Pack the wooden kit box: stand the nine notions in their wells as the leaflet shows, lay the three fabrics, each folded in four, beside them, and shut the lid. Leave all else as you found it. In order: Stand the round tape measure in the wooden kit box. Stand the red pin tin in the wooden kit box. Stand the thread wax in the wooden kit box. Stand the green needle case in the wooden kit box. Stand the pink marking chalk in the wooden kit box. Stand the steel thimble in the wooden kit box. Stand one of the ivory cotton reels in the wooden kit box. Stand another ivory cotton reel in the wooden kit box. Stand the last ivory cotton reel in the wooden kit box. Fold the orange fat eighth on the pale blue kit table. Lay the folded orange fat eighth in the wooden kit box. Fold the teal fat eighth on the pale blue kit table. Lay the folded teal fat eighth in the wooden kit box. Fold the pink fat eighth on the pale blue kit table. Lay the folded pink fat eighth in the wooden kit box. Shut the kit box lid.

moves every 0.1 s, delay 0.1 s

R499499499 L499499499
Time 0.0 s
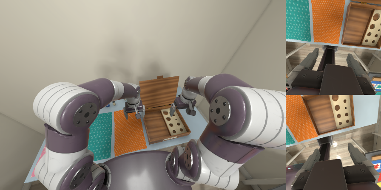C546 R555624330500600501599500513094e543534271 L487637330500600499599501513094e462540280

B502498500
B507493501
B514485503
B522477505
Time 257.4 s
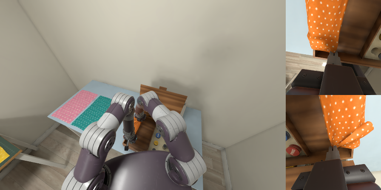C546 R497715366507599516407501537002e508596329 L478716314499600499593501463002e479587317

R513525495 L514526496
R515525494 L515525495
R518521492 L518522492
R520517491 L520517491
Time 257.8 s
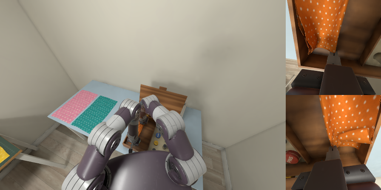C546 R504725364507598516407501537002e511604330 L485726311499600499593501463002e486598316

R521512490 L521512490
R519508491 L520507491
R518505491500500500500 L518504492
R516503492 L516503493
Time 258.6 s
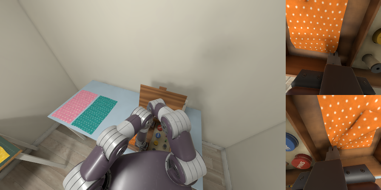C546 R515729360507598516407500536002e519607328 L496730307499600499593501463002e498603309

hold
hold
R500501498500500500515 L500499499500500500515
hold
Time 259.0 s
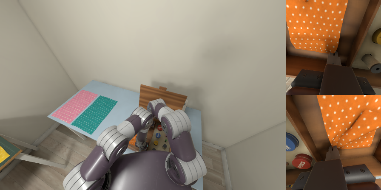C546 R515729360507598516407500536008e520607327 L496730307499600499593501463016e498603309

hold
R500500499
R500500499
R502499498 L502499499
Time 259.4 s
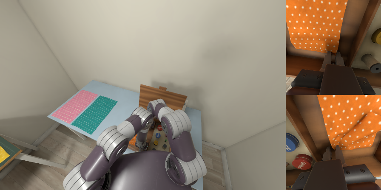C546 R516729359506598516407500536017e520608327 L496730307499600499593501463017e498603309

R505498497 L505498497
R507497496 L508496496
R508494496 L509493495
R506485496 L507482497
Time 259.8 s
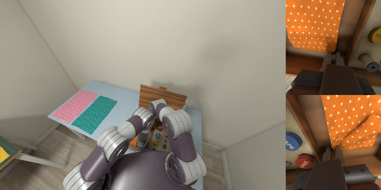C546 R518728358506598516407500537017e522606326 L499729306499600499593501463017e500602307

R503475497 L503471499
R498470498 L498465501
R493470499499500499504 L493465503500500500505
R487474500 L483468509
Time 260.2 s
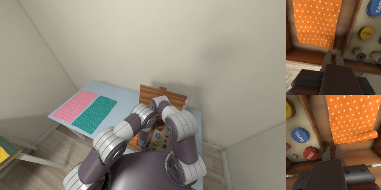C546 R517716358507598516407501536021e521596326 L498714307499600500593500463022e497589306

R483479501500500500509 L472471515500500500505
R480484502 L464475519
R477486502500500500504 L460477520500500500505
R476488502 L459480520
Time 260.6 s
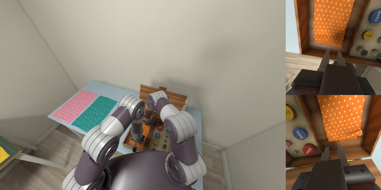C546 R509709359507598516407500537030e516589325 L484704315500600500593500463031e484578310

R476488502499501500504 L460480520500500500503
R478489502 L463481518
R480490502 L467482517
R485492501 L474485515
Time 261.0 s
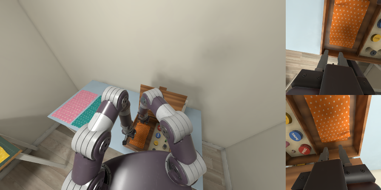C546 R501705360507599515407501538034e511586325 L471698321500600500593500463034e469571314

R489493500 L480488512
R494496500 L489493507500500500500
L496497502500500500503
R500499499
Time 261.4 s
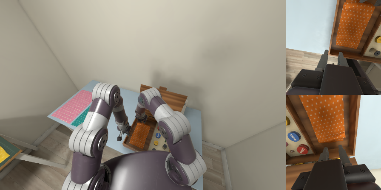C546 R498704360507599515407501537034e509585325 L466695324500600500593500463036e464568315

hold
hold
hold
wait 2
R501500499
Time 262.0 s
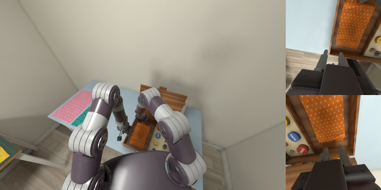C546 R498704360507599515407501537034e509585325 L466695325500600500593500463037e464568315

hold
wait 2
B501502500
B504506500
R500499499 B508513500
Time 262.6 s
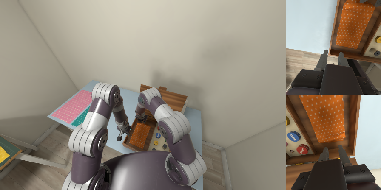C546 R498704360506599515407500537034e508585326 L465694325500600500593500463037e463568315

B512521500
B516529500
B520536500
B524543500
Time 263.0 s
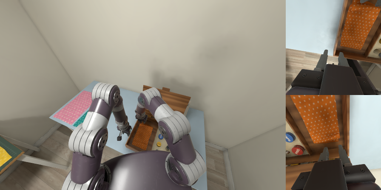C546 R497704360506599515407500537034e508585325 L465695325500600500593500463037e462568315

B527548500
B530552500
B532555500
B535560500
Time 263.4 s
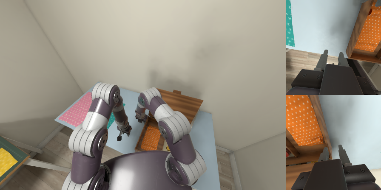C546 R498704360507599515407500537034e508585325 L466695325500600500593500463037e463568315

B536563501
B537564501
B537564500
B537564500
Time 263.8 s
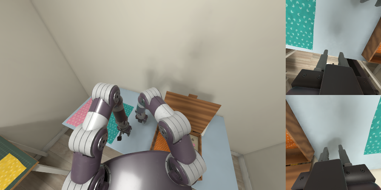C546 R498704360507599515407501537034e505585327 L466695325500600500593500463037e460568316

B535562500
B534560500
B533558500
B531554500
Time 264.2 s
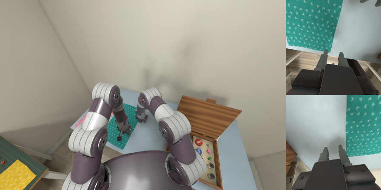C546 R498704360507599515407501537034e506585326 L466695324500600500593500463037e460568316

B528548501
B525543501
B521537500
B517530500
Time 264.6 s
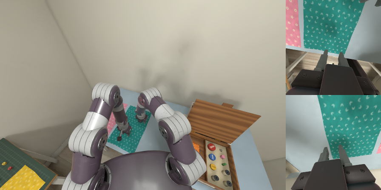C546 R499704360507599515407501537034e508585325 L466695324500600500593500463037e463568315

B513523500
B509516500
B505508500
hold
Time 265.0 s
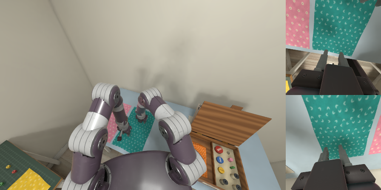C546 R499704360507599515407501537034e510585325 L467695324500600500593500463037e465568314

hold
hold
hold
hold
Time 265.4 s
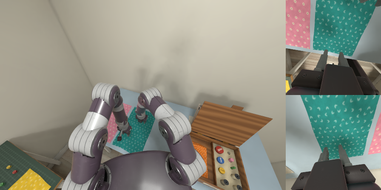C546 R498704360507599515407500537034e508585325 L466695325500600500593500463037e463568315

R501500498499504500500 L498501503500496500500
R503500497499509501503 L497501506500491500500
R505501496498513502500 L495502510500487500500
R506502496498516503500 L494502513500484500500
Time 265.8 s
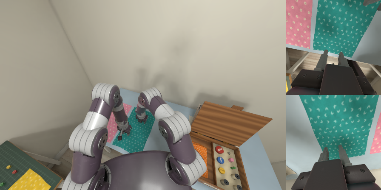C546 R499704360507599513411500545037e510585326 L465695326500600500596500471037e462569316

R506502495498518503500 L493503514500482500500
R506502495498519503500 L493503515501482500500
R506502495497518502500 L493503515501482500500
R506502495497518502500 L494504514500482500500
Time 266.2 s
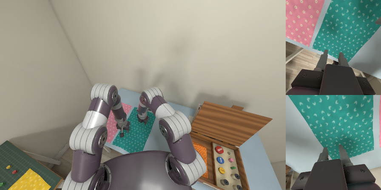C546 R501705358505600508425498566037e512585327 L462697333500600500600500496037e459572318

R506502494497518503500 L494504514500482500500
R506502494497518503500 L494504515501482500500
R506502494498518503500 L494505514501482500500
R506503494498518502500 L495506515500482500500
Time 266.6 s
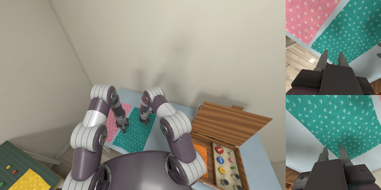C546 R504707356503600503445499583037e514586329 L460699339500600500598500522037e457575321

R505503493498518502500 L496507515500482500500
R505504493498518501500 L496507516501482500500
R506504493499518501500 L496508516501482500500
R506504493500518500500 L497509516501482500500
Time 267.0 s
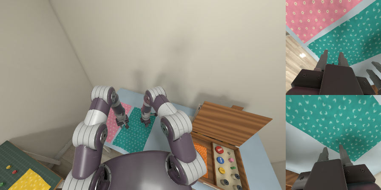C546 R506709353500600500472500596037e516587330 L457703347500600500587500550037e455580324

R506504492500518500500 L498510516500482500500
R506505492500518500500 L498511516500481500500
R506505492500519500500 L498511516501481500500
R506505491500519499500 L499512517501482500500
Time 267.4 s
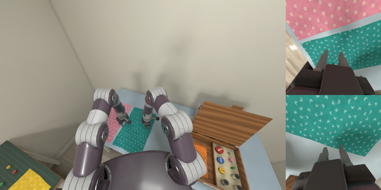C546 R509711350500600500498500600037e517588330 L457708354500600499570501571037e455586326

R506505491500518499500 L499512517501482500500
R506505492500517500500 L499512517501482500500
R505505493501517500500 L499511515501484499500
R505504492500515500500 L499509513500485499500
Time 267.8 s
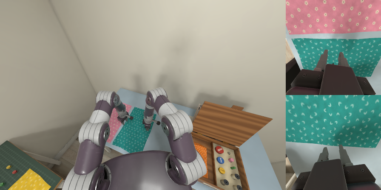C546 R511713347500600500524500597037e518589330 L456713361500600500550500587037e454594329

R504503493500512500500 L499507511501488500500
R503502495500509500500 L499505508501491500500
R502501497500505500500 L500503504501495500500
hold
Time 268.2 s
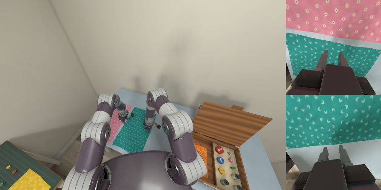C546 R512715346500600500537500593037e518590330 L456716365500600500537500593037e453598330

hold
hold
R500506499 L501506499500501500500
R499515499501501500500 L502514499
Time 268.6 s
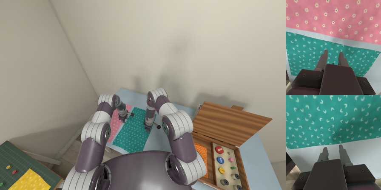C546 R512715346500600500537500593037e518591330 L456716365500600500537500593037e454599330

R499524499501502500500 L502523500500502500500
R500527500500502500500 L503527500500502500500
R500525500500502500500 L502526499500502500500
R500520499 L502521499
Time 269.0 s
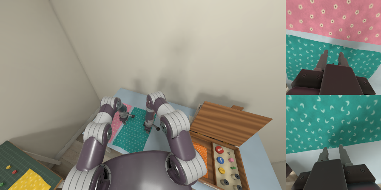C546 R512726346500600500540500592037e517601332 L457727365500600499540501592037e454609331

R500516499 L501516499501501500500
R500512499 L501512499
R500509499 L500508499
R500506499 L500506499
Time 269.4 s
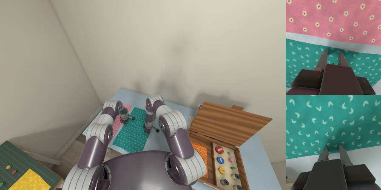C546 R512732346500600500540500592037e517607333 L457733365500600500541500591037e455615331

hold
hold
R500504499500500500490 L500503499500500500463
R500504499500500500490
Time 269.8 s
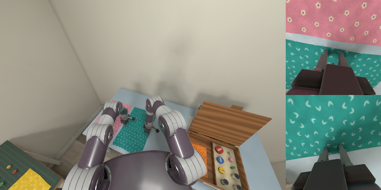C546 R512732347500600501540499592035e517607334 L457733366500600500540500591028e454616332

R500504499499500500490
R501504499499500500490
R501504498500500500490
R501504497500500499491 L500503499
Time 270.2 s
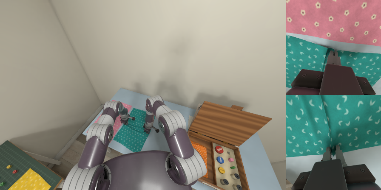C546 R512732347500600501540499592016e517607334 L457733366500600500541500591002e454616332

R501504497499500499492
hold
R501504498500500500495
hold
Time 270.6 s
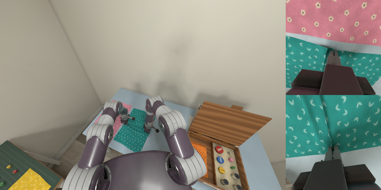C546 R512732347500600501540499592002e517607334 L457733366500600500541500591002e455616332

hold
hold
R500495497 L499495498
R499486495499500500500 L498485496
R498473494 L498472494
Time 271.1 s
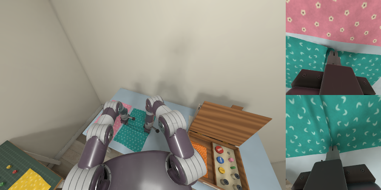C546 R511730345500600501540499592002e516604332 L457731365500600500541500591002e454612331

R498464492 L498463491500499500500
R498460491499499499500 L497459490
R497460491 L497459490
R496462491 L496461489499499501500
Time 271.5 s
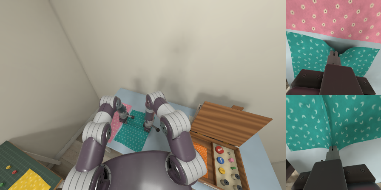C546 R510715343500600500539499592002e516590329 L456716362500600501540499592002e454596330

R495463489 L495463487
R494464486 L494464484
R493465483499499500500 L493465481
R492467480 L491466478499499500500
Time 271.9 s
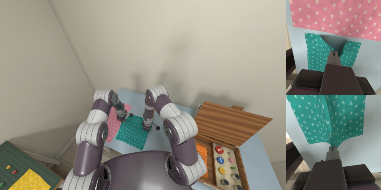C546 R508702338500600500539500592002e515575321 L454703357500600501539499592002e452581324

R491469478 L490468477
R491471477 L490470475
R491472477 L490472473
R490471476 L490471472
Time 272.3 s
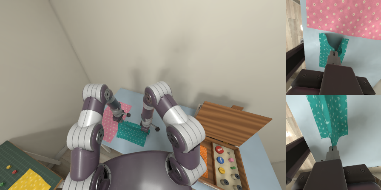C546 R504688328500600500539500592002e514564311 L450689346500600501538499592002e450568317

R490471475499499500500 L490471472
R490472475 L489471472500499500500
R490472475 L489472472
R491474477 L490474475
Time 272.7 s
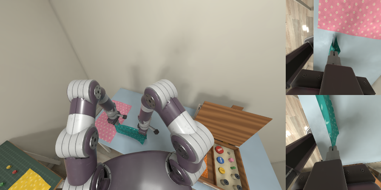C546 R500676318500600500538500593002e515554300 L446677336500600501538499593002e447556307

R492477479 L492476477
R494482483 L494482481
R495486487 L495486486
R497492493 L497492492
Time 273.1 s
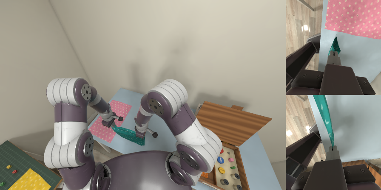C546 R498669312500600500538500593002e517548292 L443670329500600501538499593002e445549299

hold
R501499499 L500499499
hold
R501499499
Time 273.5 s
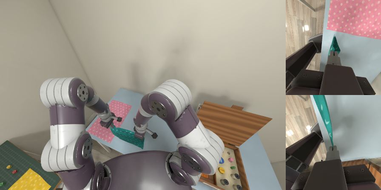C546 R497668311500600499538501593002e517547291 L442669328500600500538500593002e445549298

L501499498
hold
hold
hold
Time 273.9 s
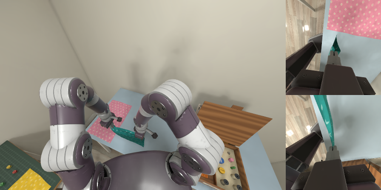C546 R497667311500600499538501593002e517547291 L442669328500600500538499593002e445548298

hold
hold
hold
R502507503 L502506503
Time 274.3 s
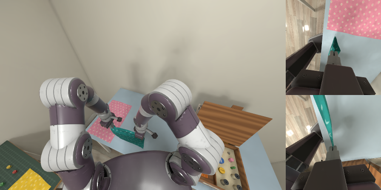C546 R497668311500600499538501593002e517547291 L442669328500600500538500593002e445549298

R505515507 L503514508
R507522514 L505523515
R509526519 L507527520
R510527522 L509527523
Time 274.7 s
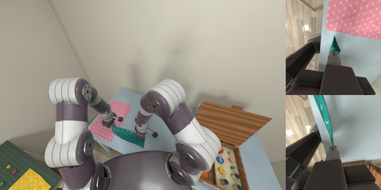C546 R499676316500600498538501593002e514554299 L444677333500600500538500593002e446556307

R511526523 L511526524
R512526524 L511525525
R512526524 L511525525
R511526525 L511525525
